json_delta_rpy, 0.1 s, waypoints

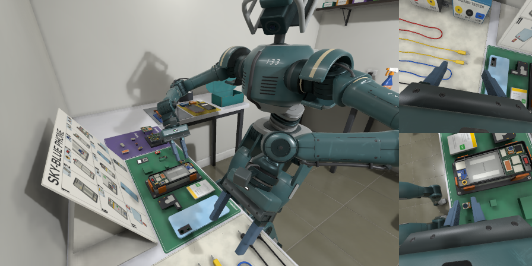R 440 -53 32, 0 57 -82, 100 0 0, 26. L 513 327 83, 57 0 -83, 0 -100 1, 81. Base. Camera 696 536 454, -45 -77 -45, -86 51 -2

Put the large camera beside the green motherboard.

{"right": {"position": {"x": 0.0, "y": 0.0, "z": -6.0}, "rotation": {"roll": 0.4, "pitch": -0.2, "yaw": -0.4}}, "left": {"position": {"x": -0.7, "y": 0.3, "z": 0.1}, "grip": 0.73}, "base": {"forward": 0.3, "left": -0.5, "turn_left": 0.0}}
